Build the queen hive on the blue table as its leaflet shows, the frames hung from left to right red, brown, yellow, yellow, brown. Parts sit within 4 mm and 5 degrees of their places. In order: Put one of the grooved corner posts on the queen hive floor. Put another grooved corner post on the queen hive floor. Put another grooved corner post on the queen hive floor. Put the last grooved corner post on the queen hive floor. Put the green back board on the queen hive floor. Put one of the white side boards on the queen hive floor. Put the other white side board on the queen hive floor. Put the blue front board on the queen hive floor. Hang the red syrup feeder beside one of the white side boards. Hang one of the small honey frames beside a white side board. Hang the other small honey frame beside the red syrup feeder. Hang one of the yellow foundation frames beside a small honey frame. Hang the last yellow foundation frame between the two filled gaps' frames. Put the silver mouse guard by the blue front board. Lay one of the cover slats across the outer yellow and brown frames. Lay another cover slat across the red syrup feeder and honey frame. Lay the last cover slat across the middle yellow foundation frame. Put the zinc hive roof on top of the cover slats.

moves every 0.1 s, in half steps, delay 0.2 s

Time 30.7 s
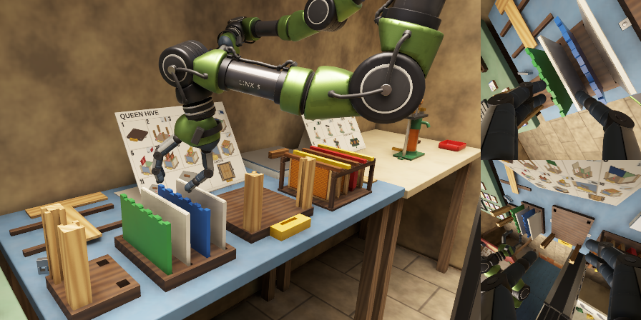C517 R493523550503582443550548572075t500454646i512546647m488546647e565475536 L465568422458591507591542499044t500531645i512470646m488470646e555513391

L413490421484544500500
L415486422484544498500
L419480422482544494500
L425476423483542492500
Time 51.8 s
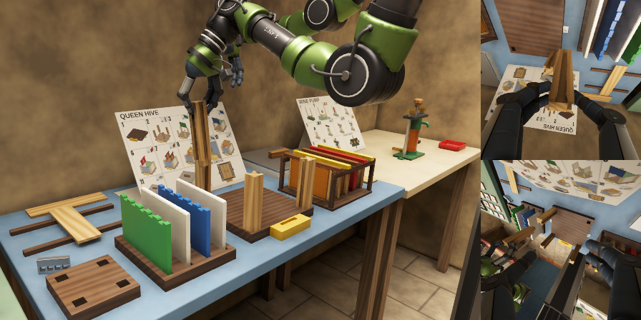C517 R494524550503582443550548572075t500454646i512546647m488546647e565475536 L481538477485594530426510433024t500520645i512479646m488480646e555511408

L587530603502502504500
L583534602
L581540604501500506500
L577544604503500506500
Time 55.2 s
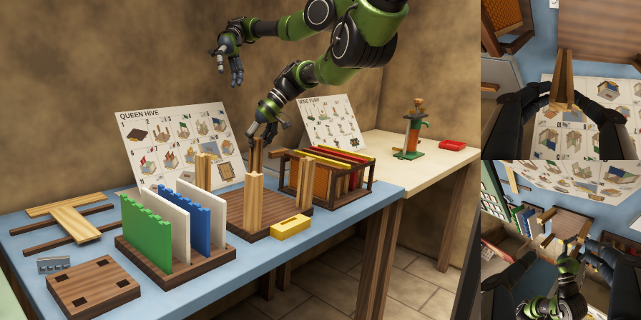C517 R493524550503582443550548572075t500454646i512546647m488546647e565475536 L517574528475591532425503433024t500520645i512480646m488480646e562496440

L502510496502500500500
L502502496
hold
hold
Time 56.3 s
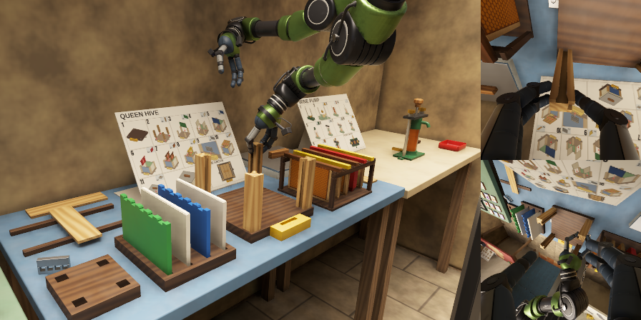C517 R494523550503582443550548572075t500454646i512546647m488546647e565475536 L517577528475591533425503433027t500523645i512478646m488478646e562495441

Lt500508500
Lt500506500i500495500m500495500
hold
Lt500501501
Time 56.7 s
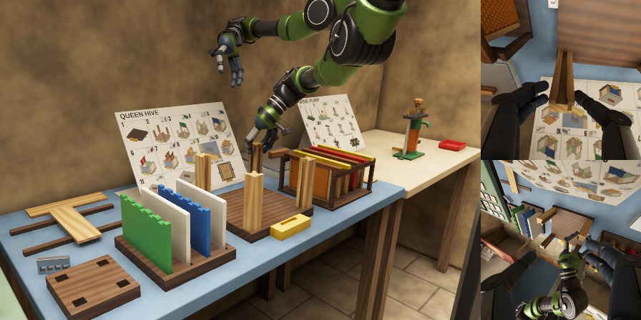C517 R493524550503582443550548572075t500454646i512546647m488546647e565475536 L517577528475591533425503433041t500530645i512471646m488471647e562495441

L500486496
L500466496
L497440492t500492500i500508500m500508500
L489418485498500498500t500487500i500512500m500512500
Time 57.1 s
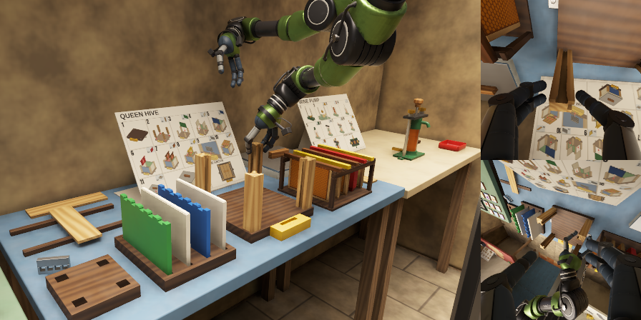C517 R494524550503582443550548572075t500454646i512546647m488546647e565475536 L517575527475591533425503433044t500532646i512470646m488470647e562496440

L475416464496500496500t500491500i500508500m500508500
L454430435493500493500t500495498i500504499m500504499
L436454408491500491500t500497500i500503500m500503500
L426476391489498489500t500495498i500503499m500504499
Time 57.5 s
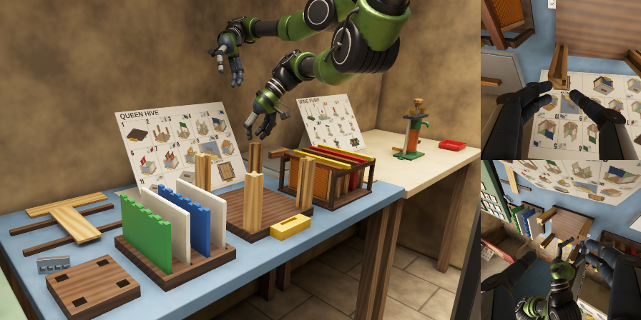C517 R494524550503582443550548572075t500454646i512546647m488546647e565475536 L514562523477592531425504433025t500521645i512479646m488480646e562501434

L423492384489498489500t500490497i500507498m500508498
L423502382489498491500t500500501i500502500m500501500
L425506380491500491500t500498500i500502500m500502500
L425510380491500491500t500505502i500498501m500498501
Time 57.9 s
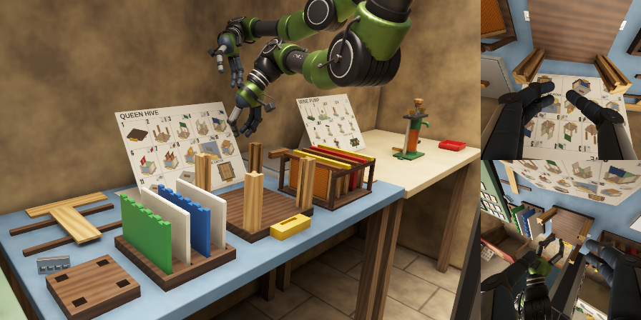C517 R493524550503582443550548572075t500454646i512546647m488546647e565475536 L501560505483595525426504433012t500514643i512484645m488485645e558506423

L425512378491500491500i500499501
L427512379491500491500
L427512379491500491500m500499501
L429512379491500491500
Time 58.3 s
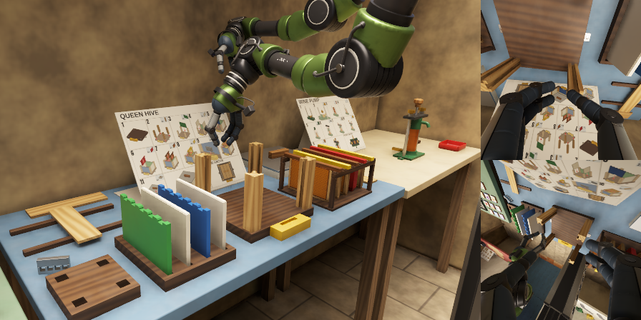C517 R494523550503582443550548572075t500454646i512546647m488546647e565475536 L488562485488597520426505433018t500518645i512483646m488483646e556509413

L429512377491498493500
L429512377491500493500
L429510377491500493500
L431512375491500491500
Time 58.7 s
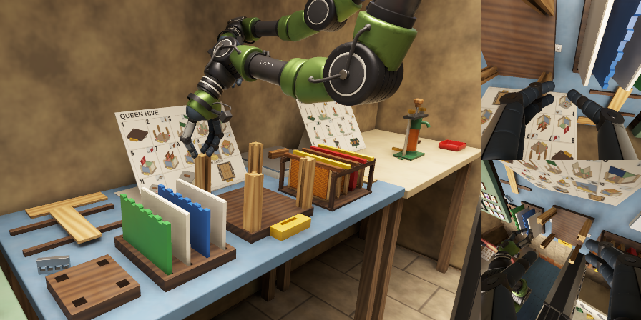C517 R493524550503582443550548572075t500454646i512546647m488546647e565475536 L476564465493599515427505432019t500519645i512482647m488483647e554511406

L433514375491500491500
L433516375491500491500
L437520380491500493500
L441528384491500493500
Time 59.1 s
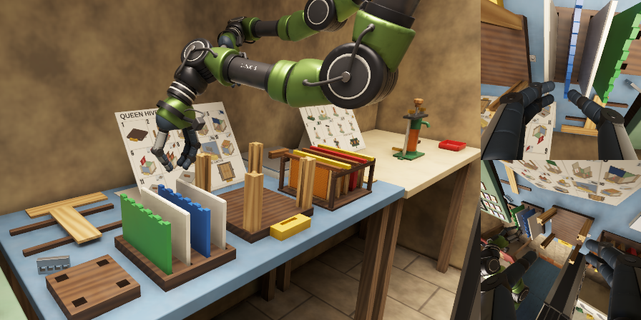C517 R493523550503582443550548572075t500454646i512546647m488546647e565475536 L465567444499599510427506432019t500519645i512483647m488483647e550511401

L451532399491500493500
L463530420493500493500
L477522448
L491512471
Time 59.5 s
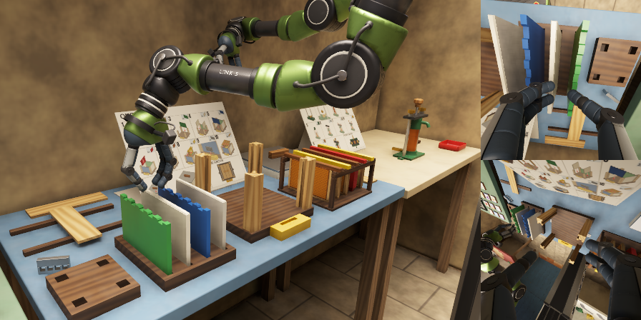C517 R493523550503582443550548572075t500454646i512546647m488546647e565475536 L455572427503600505427506432019t500519645i512483647m488483647e545510398

hold
hold
hold
hold
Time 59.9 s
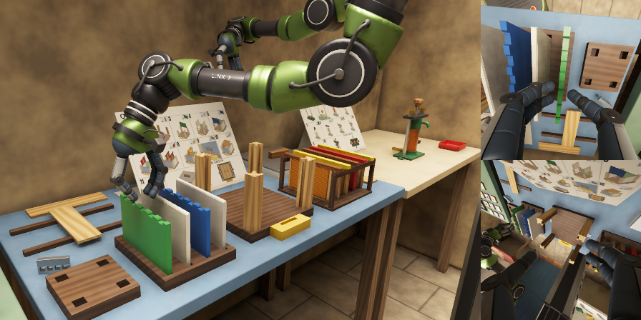C517 R493523550503582443550548572075t500454646i512546647m488546647e565475536 L454573423504600504427506432019t500519645i512483647m488483647e544510398

hold
hold
hold
L502500500
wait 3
L502520498
L502540498
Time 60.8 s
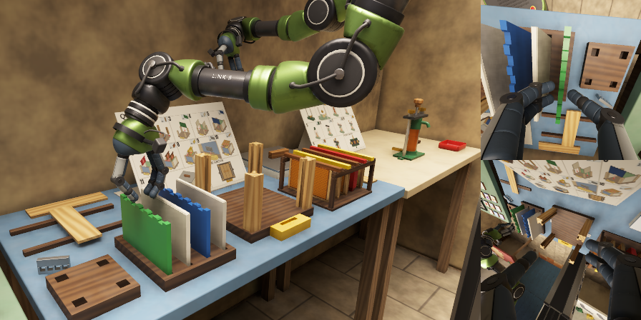C517 R493523550503582443550548572075t500454646i512546647m488546647e565475536 L454574424504600504427506432019t500519645i512483647m488483647e544510398

L502554498498500500500
L500552498
L500536498
hold
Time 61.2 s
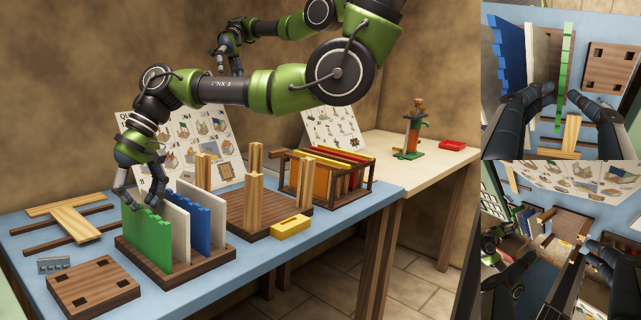C517 R493523550503582443550548572075t500454646i512546647m488546647e565475536 L454581424504600503427506432019t500519645i512483647m488483647e543509399

hold
Lt500496500i500504500m500505500
Li500505500m500506500
Lt500496500i500505500
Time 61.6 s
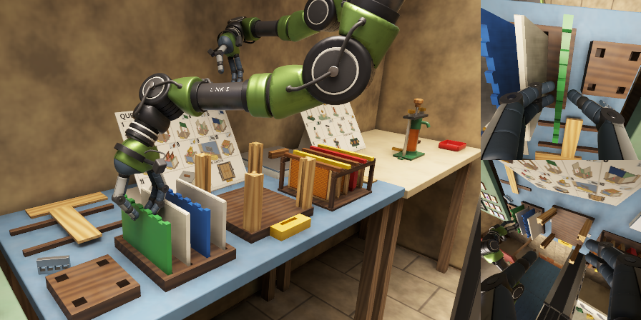C517 R493523550503582443550548572075t500454646i512546647m488546647e565475536 L454583424504600503427505432018t500518645i512483647m488483647e542509399

Lt500496500i500505500m500506500
Lt500496500i500505500m500506500
Lt500495500i500505500m500506500
Lt500501500i500503500m500501499
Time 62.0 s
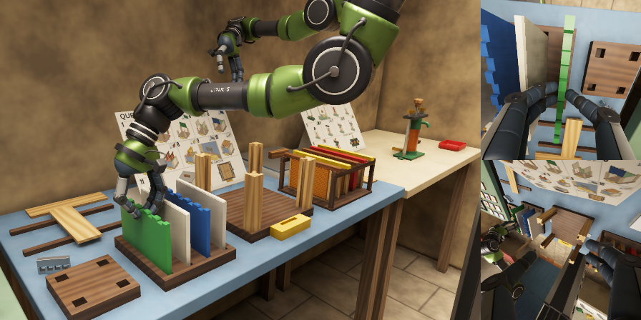C517 R493524550503582443550548572075t500454646i512546647m488546647e565475536 L454583424504600503427505432008t500514646i512489647m488489647e542509399

Lt500494497i500504498m500506497
Lt500488494i500508496m500510495
Lt500483492i500511494m500513494
L502496498i500511495m500513494
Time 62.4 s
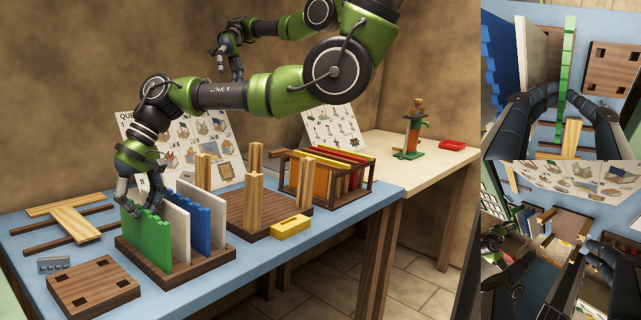C517 R493524550503582443550548572075t500454646i512546647m488546647e565475536 L454584424504600503427505432006t500513645i512490647m488491647e542509399

L502480498
L502462498
L502450498
L502450498
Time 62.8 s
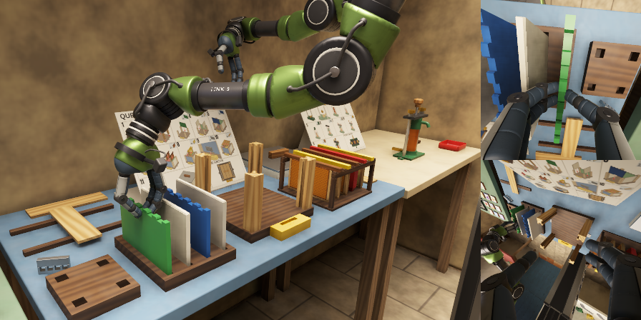C517 R493524550503582443550548572075t500454646i512546647m488546647e565475536 L454581423504600503427505432005t500512645i512491646m488491647e543509398

L502464498
L500480498
hold
hold
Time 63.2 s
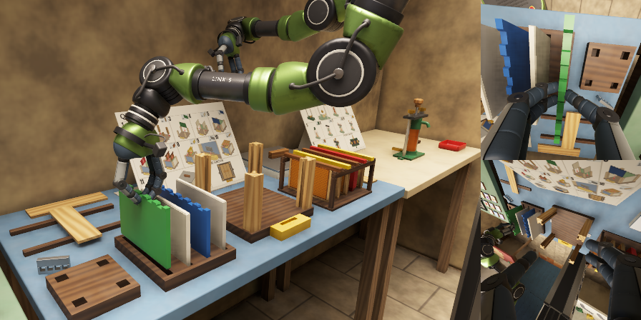C517 R493523550503582443550548572075t500454646i512546647m488546647e565475536 L454575423504600503427505432005t500512645i512491646m488491647e544509398

hold
hold
L500476502500506500500
L499452508500510502500
L497418514498518504500
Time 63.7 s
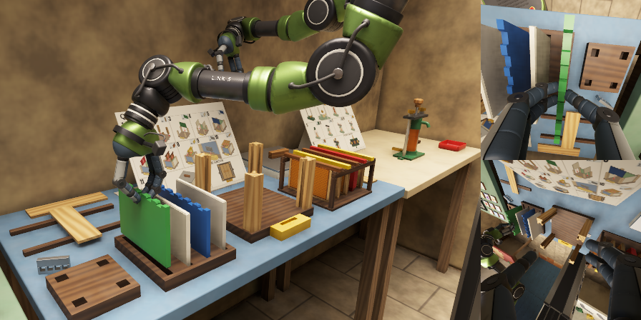C517 R493523550503582443550548572075t500454646i512546647m488546647e565475536 L454574423504600503427505432005t500512645i512491646m488491647e544509398

L500396518497524506500
L502378524497530506500
L507374535497534506500
L517384554496538504500
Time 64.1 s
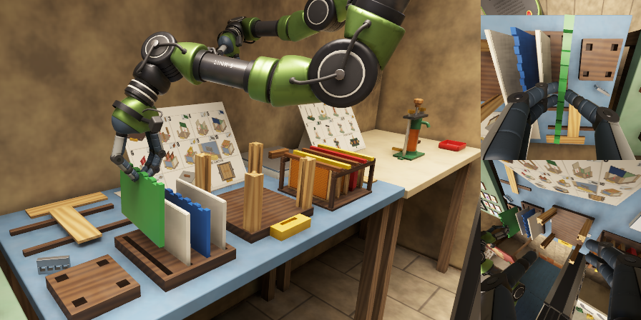C517 R493524550503582443550548572075t500454646i512546647m488546647e565475536 L453559426502600502419502442005t500512645i512491646m488491647e545510398

L529402571496542500500
L544426587496544498500
L551444595498546496500
L557460602498546496500
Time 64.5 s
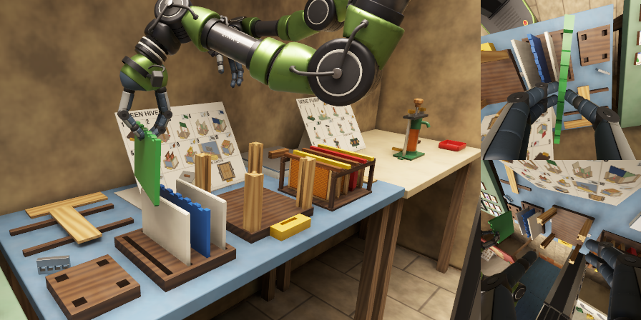C517 R493523550503582443550548572075t500454646i512546647m488546647e565475536 L457542437501600499407500462005t500512645i512491646m488491647e545509402

L558470604498548496500
L560480604496546496500
L560484606498546496500
L560488606498546496500
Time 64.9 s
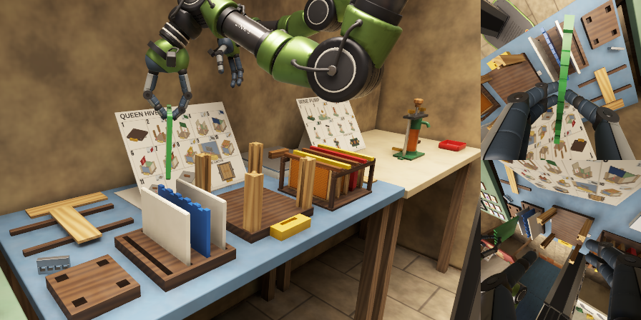C517 R493524550503582443550548572075t500454646i512546647m488546647e565475536 L467536455502600497401502488005t500512645i512491646m488491647e547509407

L558488606498548496500
L558490604498548496500
L561492602498546498500
L561494602500546498500
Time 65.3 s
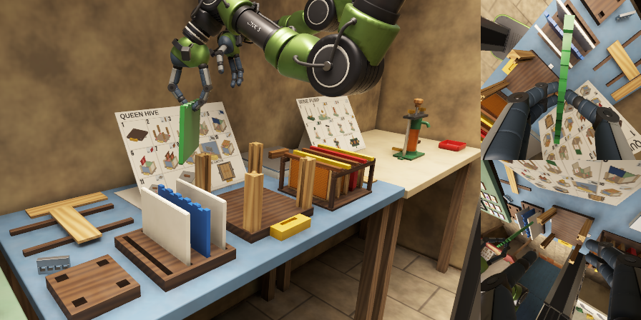C517 R493524550503582443550548572075t500454646i512546647m488546647e565475536 L476535473503600494401504516005t500512645i512491646m488491647e548507413

L561496600500546498500
L559496598498546498500
L559496596498548500500
L558498592500548500500
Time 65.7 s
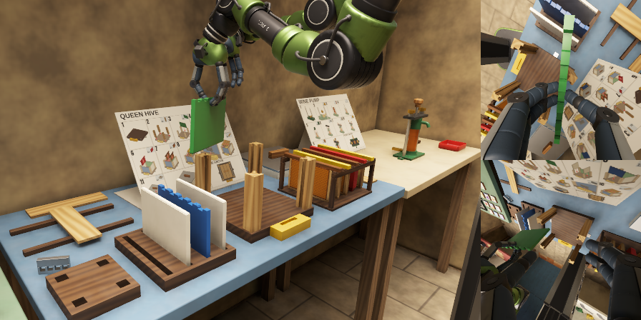C517 R494524550503582443550548572075t500454646i512546647m488546647e565475536 L486534490503600492409506541005t500512645i512491646m488491647e549505420

L554500587500546500500
L549504575500542500500
L540508562500536500500
L528518541500528500500
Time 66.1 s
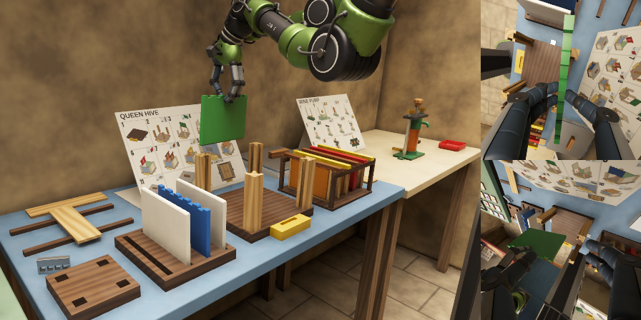C517 R493524550503582443550548572075t500454646i512546647m488546647e565475536 L495534505500600490423506564005t500512645i512491646m488491647e550502427

L518526524500518500500
L507522509
L504512500
hold
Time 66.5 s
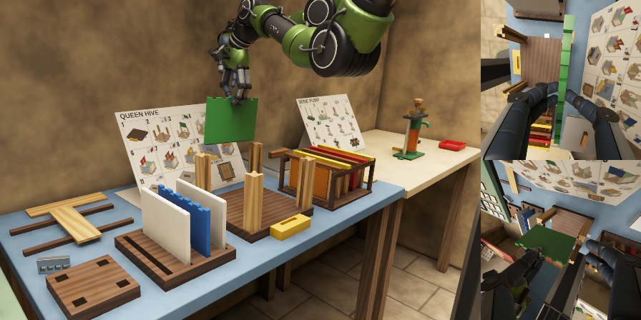C517 R493524550503582443550548572075t500454646i512546647m488546647e565475536 L499538511499599490432507573005t500512645i512491646m488491647e551501429

hold
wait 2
Lt500486494i500512494
hold
hold
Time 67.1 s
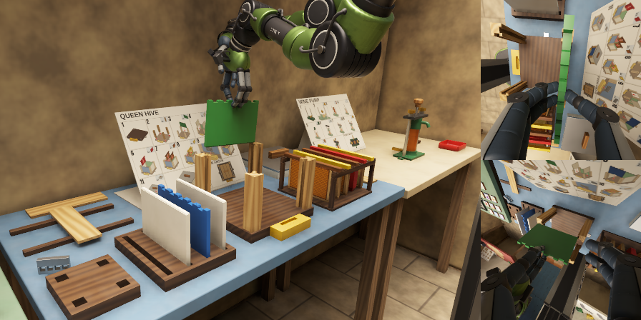C517 R494524550503582443550548572075t500454646i512546647m488546647e565475536 L499539511499599490432507573005t500512645i512491646m488491647e551501429

hold
L501500494502500498500
L501504494
L501510494
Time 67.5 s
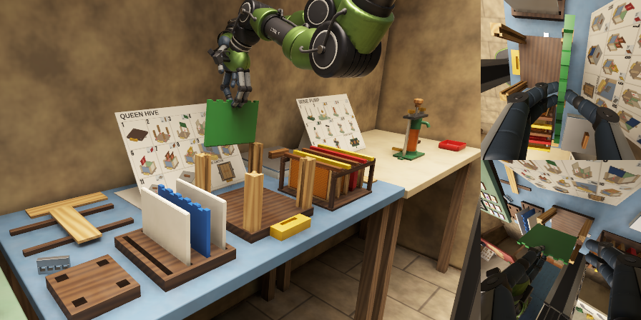C517 R493524550503582443550548572075t500454646i512546647m488546647e565475536 L499539511499600490432507573005t500512645i512491646m488491647e551501429

L502514496
L504516498500498500500
L506516501
L506522501
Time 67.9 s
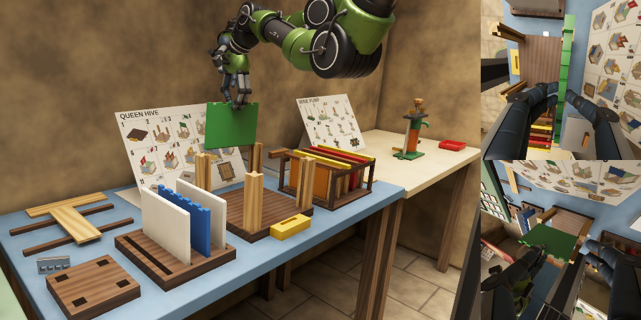C517 R493524550503582443550548572075t500454646i512546647m488546647e565475536 L499541511500600491432507573005t500512645i512491646m488491647e551502428

L504526500
L504520498
L502510496
L502502496
